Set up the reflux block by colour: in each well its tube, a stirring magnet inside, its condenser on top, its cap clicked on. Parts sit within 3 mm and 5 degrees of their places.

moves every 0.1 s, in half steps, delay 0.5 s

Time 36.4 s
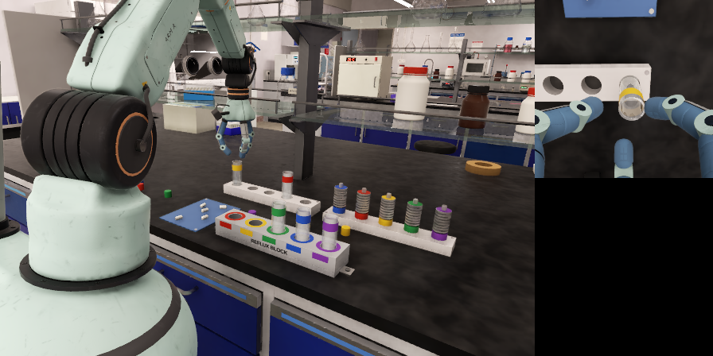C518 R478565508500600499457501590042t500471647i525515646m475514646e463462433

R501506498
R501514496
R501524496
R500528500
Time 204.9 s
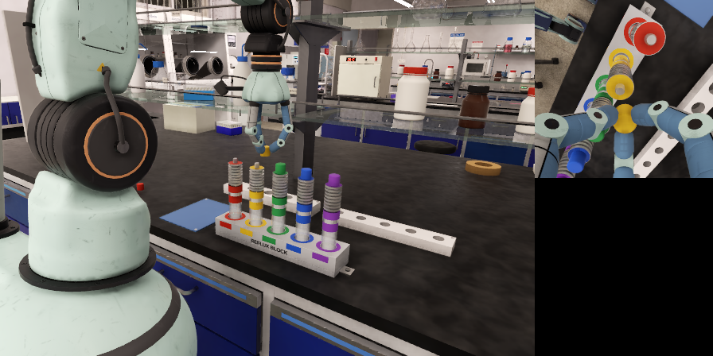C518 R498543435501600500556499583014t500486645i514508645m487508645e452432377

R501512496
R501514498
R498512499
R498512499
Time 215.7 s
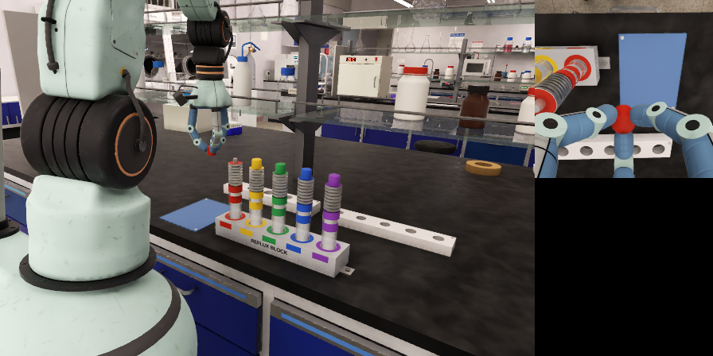C518 R470547454499600501457499590014t500485645i512507646m487508645e454434384

R500500500
hold
hold
R503506499
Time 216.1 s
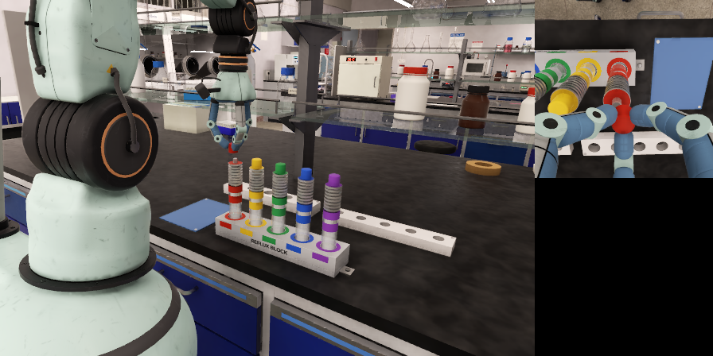C518 R482543443499600501457499590014t500485645i512507646m487508645e452432377

R503514499
R501514498
R500512500
R500510500
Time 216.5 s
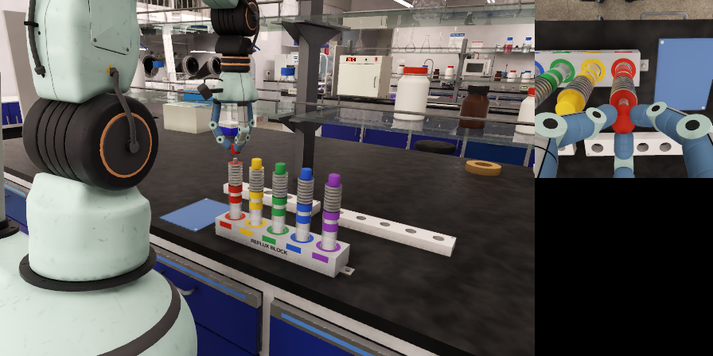C518 R483543443499600500457500590014t500485645i512507646m487508645e452432377

R500510500
hold
Rt500514493i485489490m516491491
hold
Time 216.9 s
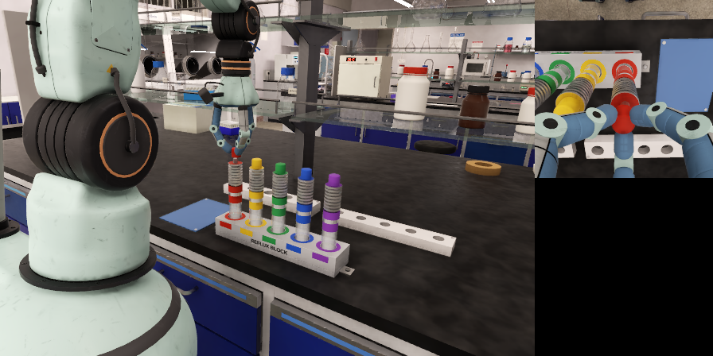C518 R483546443499600500457500590014t500485645i512507646m487508645e453432378

hold
R500500500t500515492i484489490m517491490
R500494500
R499494502
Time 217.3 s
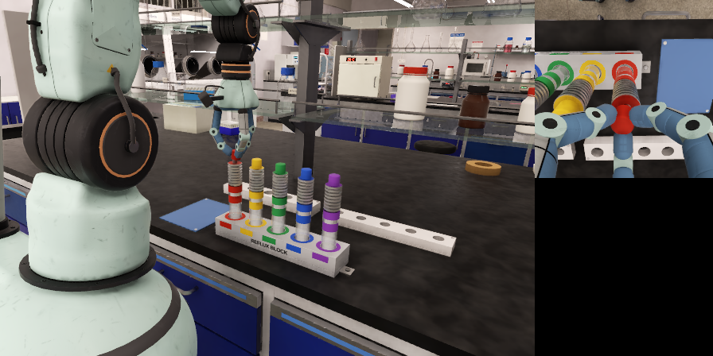C518 R483547443499600500457500590014t500484646i512507645m486507645e453432379

hold
R499500502
R500504500
R500508500
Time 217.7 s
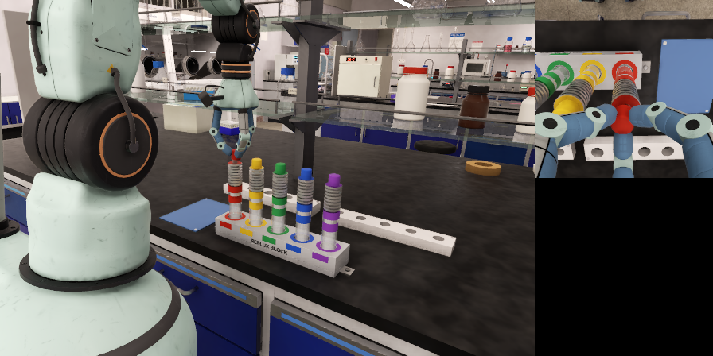C518 R483547442499600500457500590014t500484646i512507645m486507645e453432379

R500510500
hold
hold
hold
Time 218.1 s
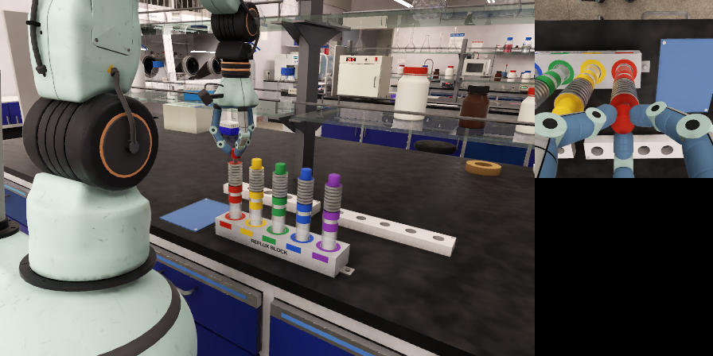C518 R483546443499600500457500590014t500485645i512507645m486507645e453432378

R500508500
R500516500
R500518500
R500516500
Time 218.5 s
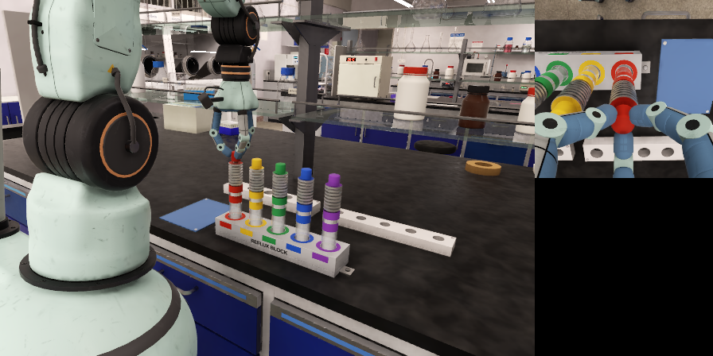C518 R483548443499600500457500590014t500485645i512507645m486507645e453433379

R500516500
R500516500i481489488m518489489
R500506500t500515492i480488487m519489488
R501496498i479488487m520489488
